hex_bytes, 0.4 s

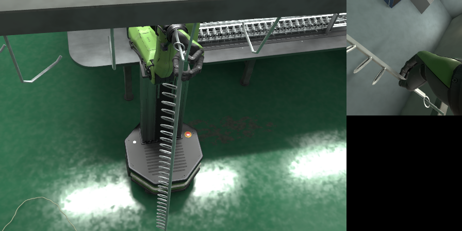R 76 926 750, -34 -14 -93, 94 0 -34, 6, tips 16 36 124, 24 57 125, 6 57 125, -10 43 56. Camera 2783, 5 83 55, 100 -6 0

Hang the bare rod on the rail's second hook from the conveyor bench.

8177FB7F7800800800FFF800800800800800800800800800800800800
